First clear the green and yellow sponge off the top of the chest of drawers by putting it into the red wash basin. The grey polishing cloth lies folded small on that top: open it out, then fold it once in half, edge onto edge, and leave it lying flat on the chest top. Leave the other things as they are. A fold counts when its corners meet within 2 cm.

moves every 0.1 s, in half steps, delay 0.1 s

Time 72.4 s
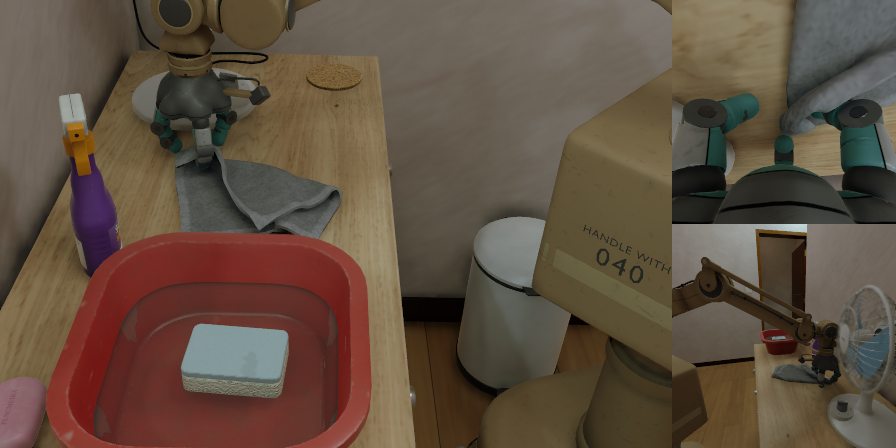C538 R451652490500600500434500425052t500463620i532518619m469518619e548556475

hold
R500488500
R500468500
R506452492500496500500
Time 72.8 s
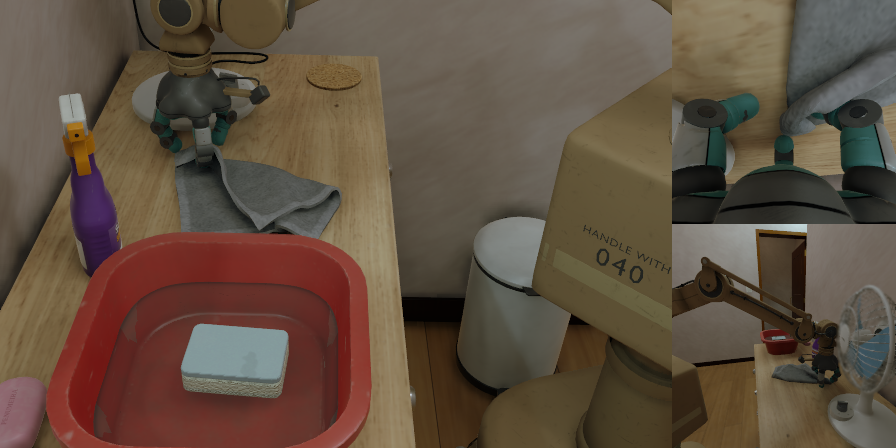C538 R451651490500600500434500425052t500463620i532518619m469518619e549556475

R519442479500492500500
R536452457500486500500t500504500i497499500m503498500
R555474434500478500500t500505500i496498500m504498500
R567490419500472500500t500505500m504498500
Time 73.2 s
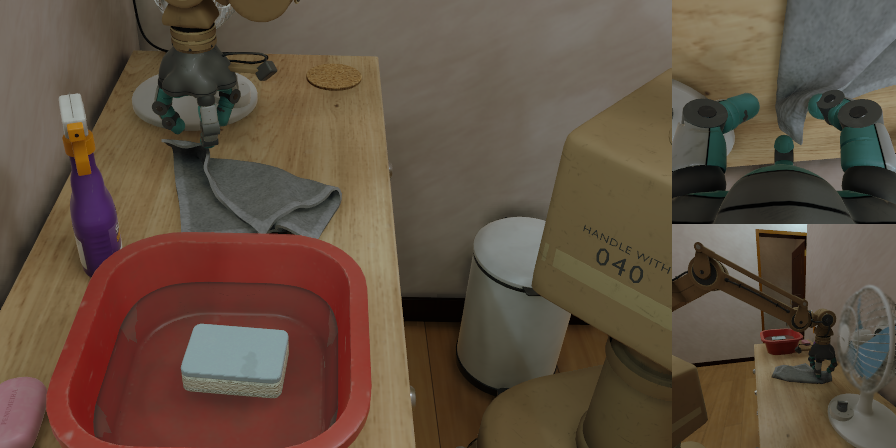C538 R455640486500600500439500421051t500464620i531518619m469518620e553545472

R572496413500470500500t500505500i496498500m504497500
R572498417500470500500t500505500i496498500m504497500
R567500423500472498500i496498500m504498500
R555500434500478498500t500503499i497498499m503498499
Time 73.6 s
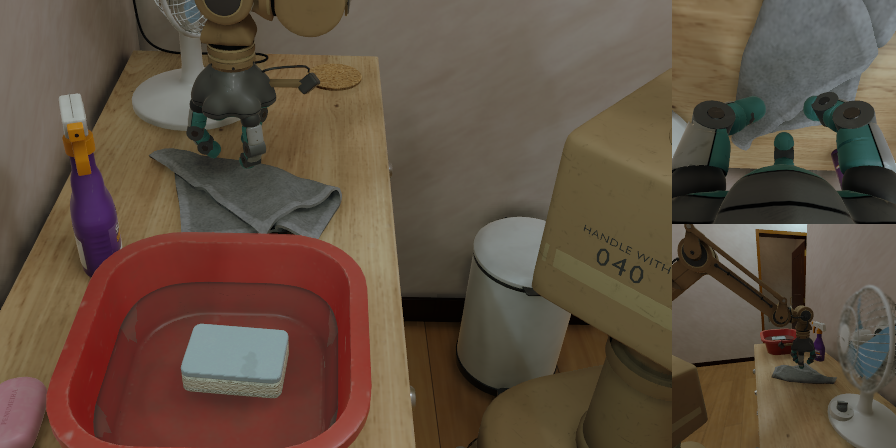C538 R470639468499600500457500409040t500470620i527516619m473515620e560531464

R538500454500484498500t500507496i491495495m509495495
R523500473t500501500i499500500m501500500
R508500490498496500500t500502499i497498498m504498498
Rt500504498i494497497m506497497
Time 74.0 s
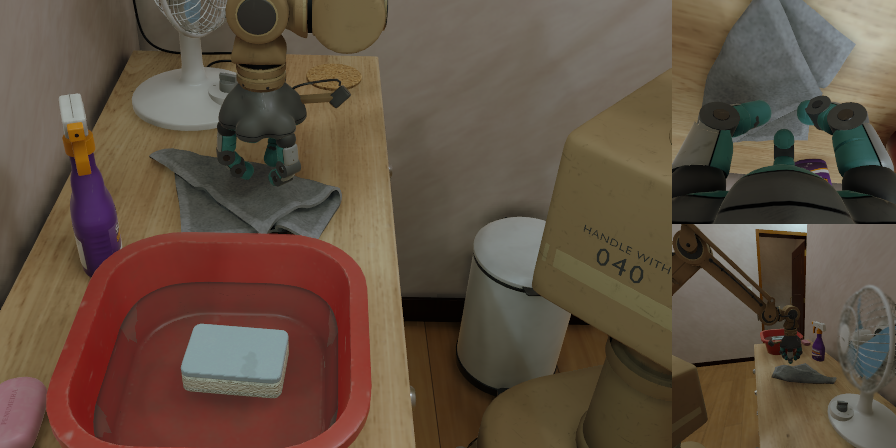C538 R479639457500600501469501405028t500476618i521512617m479512618e564526459

Rt500498502i502501502m498501502
Rt500497502
R500502496500496500500t500496502m495503503
R500508490500484500500
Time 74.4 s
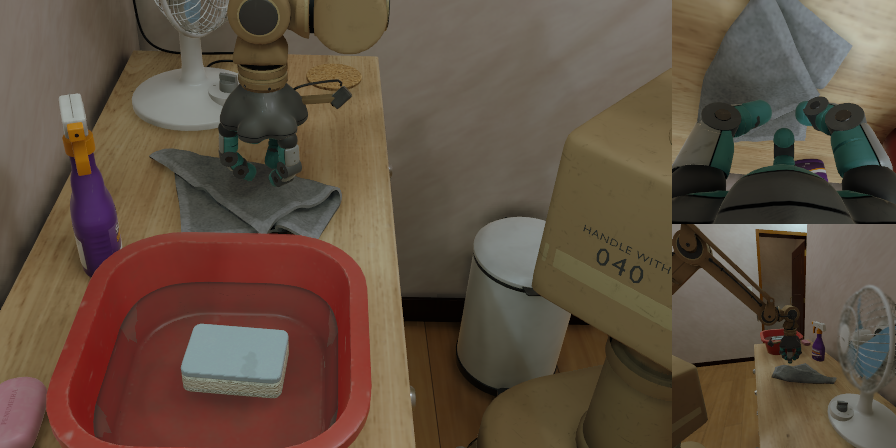C538 R479639457500600500470500405029t500475619i521512618m479512619e565526459

R501512484500476500500
R501514480500472500500
R501514482500472500500
R501512486500474500500
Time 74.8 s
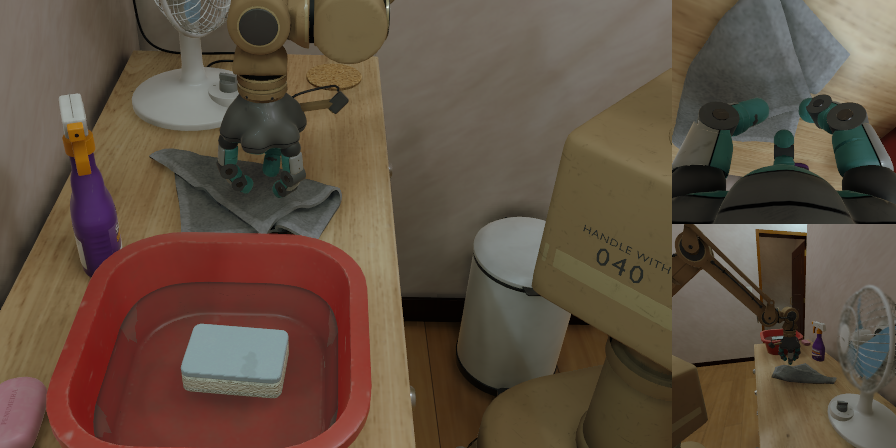C538 R479642454500600500485500401034t500473619i524514620m476514620e563527458

R500508490500482500500
R500504494500492500500
hold
hold
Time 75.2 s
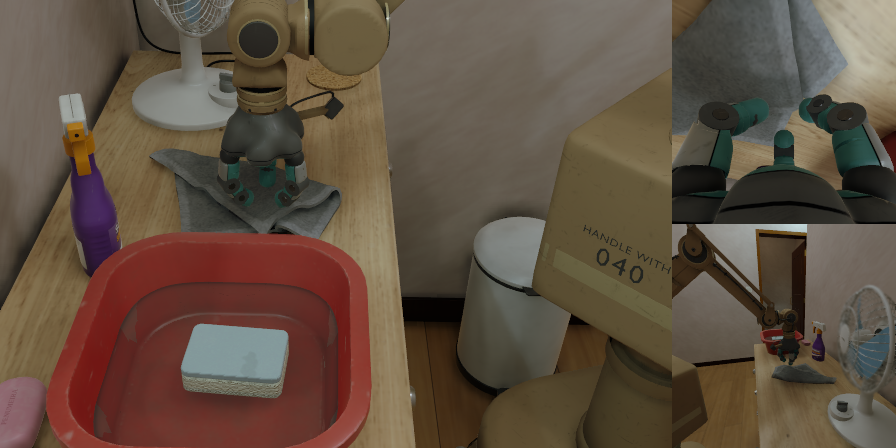C538 R479644452500600500499500400034t500473619i524514620m476514620e563529456

R480502497t500501500i498499500m502499500
R456504494t500505500i496497500m505497500
R434508491
R426508491t500505500i495497500m506497501
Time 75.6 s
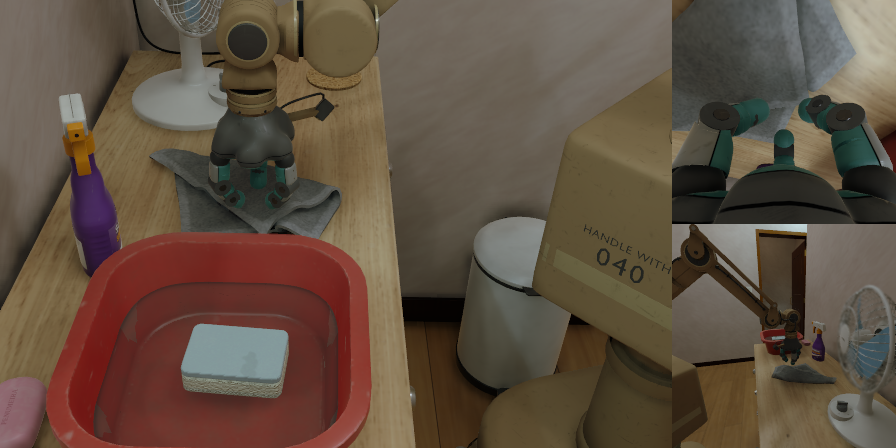C538 R475644451500600500499500400031t500474620i522513620m478513620e560532456

R436514491t500505500i494496503m506497503
R456520494t500503498i493496500m507496499
R476524497t500509495i488493490m514492491
R490526498t500502500i498499499m502499499
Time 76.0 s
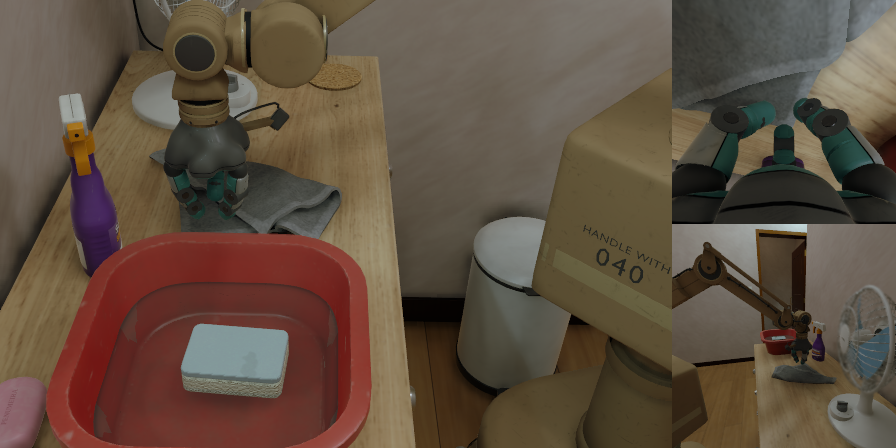C538 R462648449500600500499500400019t500480619i518510623m483510623e553543455

R496528500t500501500i497498499m503499499
R494528502t500503498i493496497m507496496
R476518505t500498502i502501503m497502503
R458506506t500500501i501500500m499500500
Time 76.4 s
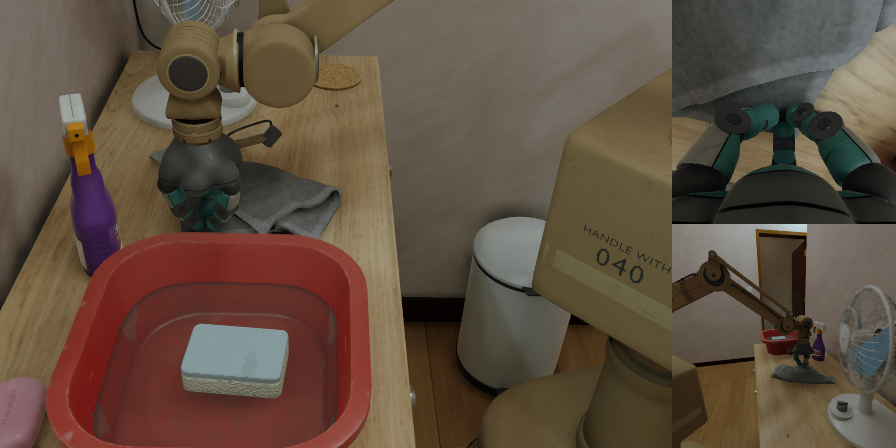C538 R460654449500600500499500400006t500484617i511506619m490506619e551548455

R446500508t500502499i497498497m503498498
R444500508t500505497i493496496m506496496
R456484506t500503498i496498498m504498498
R474464505i498499499m502499499
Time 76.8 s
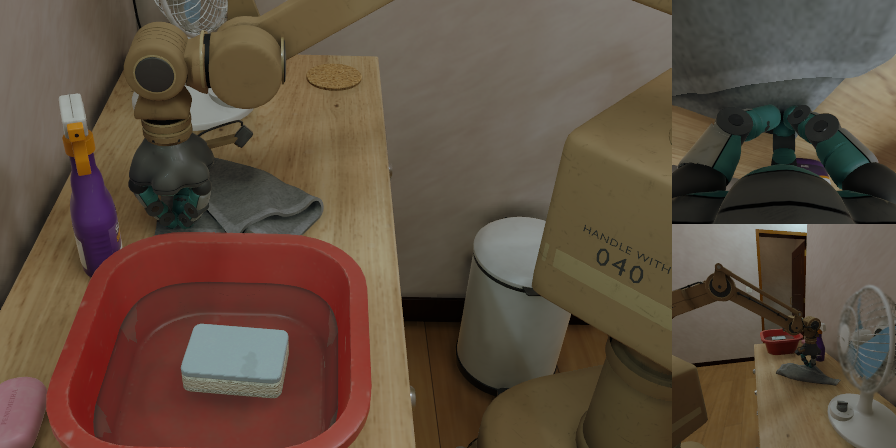C538 R449654450500600500499500400002t500486617i509505619m492505618e547558456

R498450504t500495504i506504504m494504504
R520444505t500493503i507504503m493504503
R548452508t500490502i511506500m488507500
R568464509t500489501i511506498m489507498
